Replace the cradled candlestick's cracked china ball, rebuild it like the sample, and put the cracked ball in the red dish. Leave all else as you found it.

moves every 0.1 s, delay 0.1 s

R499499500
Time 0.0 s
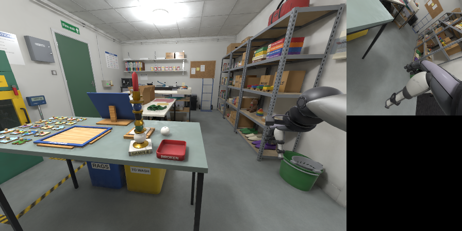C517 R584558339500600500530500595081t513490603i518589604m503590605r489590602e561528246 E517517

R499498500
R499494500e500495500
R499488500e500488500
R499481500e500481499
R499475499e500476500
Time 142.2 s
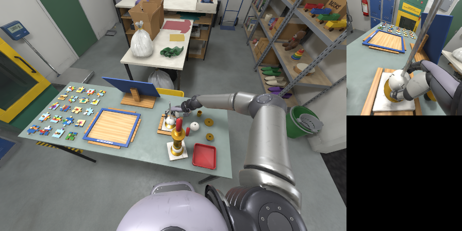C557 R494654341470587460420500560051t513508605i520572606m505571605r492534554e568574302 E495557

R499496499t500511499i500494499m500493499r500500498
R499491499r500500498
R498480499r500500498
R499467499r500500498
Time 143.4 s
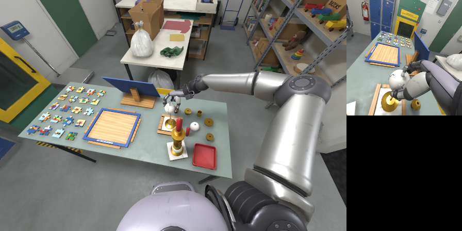C557 R494618341470587460420500561049t512508605i520570605m505570605r492535548e572551295 E495557

R499442499
R498443499
R504452492
R515466481
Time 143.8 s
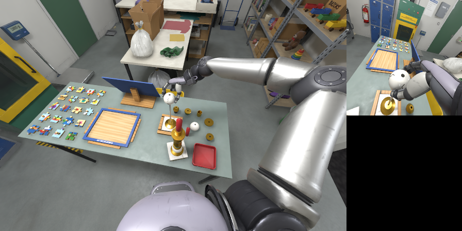C557 R495601341470587460420500561049t512508605i520570605m505570605r492536548e573542291 E495557

R529483469
R541497460500501500500
R547512457499502500500
R548527459499504500500
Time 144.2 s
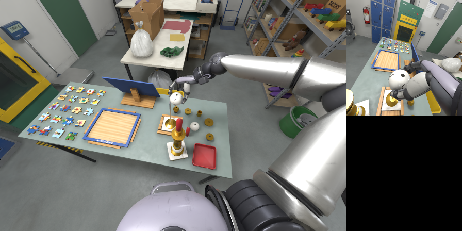C557 R506598330469587461421500562049t512508605i520570605m505570605r492536548e584541279 E495557

R547539463499506500500
R545546466500507500500
R541546467500507500500
R534542469500506500500e530542460
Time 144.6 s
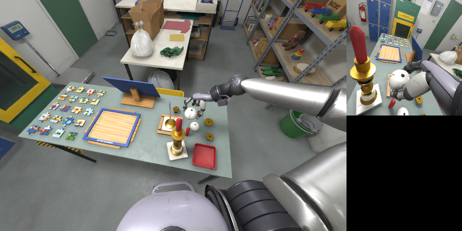C557 R521611319466587463426500567049t512508605i520570605m505570605r492536548e597550266 E495557

R528538470500506500500e524539461
R519532472499503500500e511510474
R515527476499503500500e495471489
R513523480499504499500e488459498
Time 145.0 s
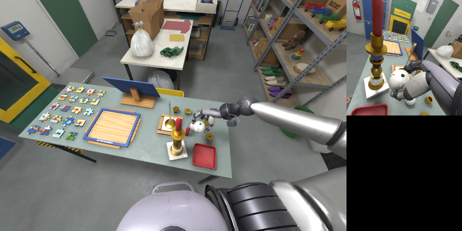C557 R528622310464586464429499571049t512508605i520570605m505570605r492536548e602556257 E495557

R514522483500505499500e487463500
R514521483500505499500e490474500
R516525477500505499500e492481500
R519535468500506499500e496488498
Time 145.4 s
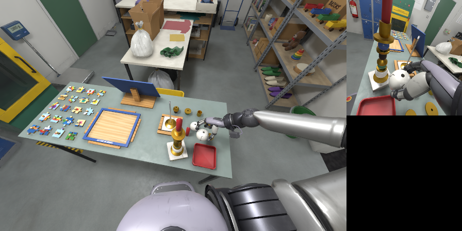C557 R533629304462586466433500574049t512508605i520570605m505570605r492536548e599546256 E495557

R519545464500506499500e501502499
R517553467500505499500t502511499i499495500r500501499e507519503
R512551475e510529505
R507543485500502499500e510531504
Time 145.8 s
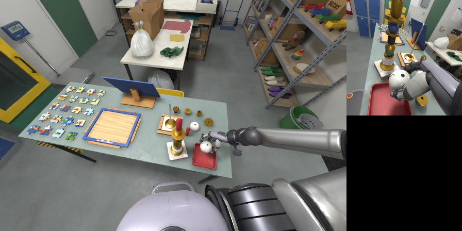C557 R539645294460586468438500578049t513508605i520570605m505570605r492536547e600549257 E495557

R503529493e506524504
hold
hold
hold
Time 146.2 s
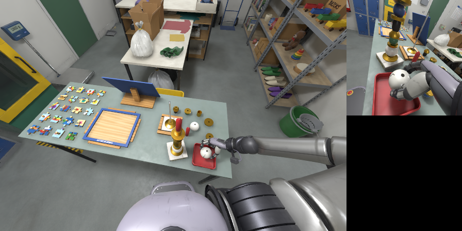C557 R540652292460586469439500579049t513508605i520570605m505570605r492536547e602555258 E495557

R499500500
hold
Rt500511499i500495500
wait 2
R499500501
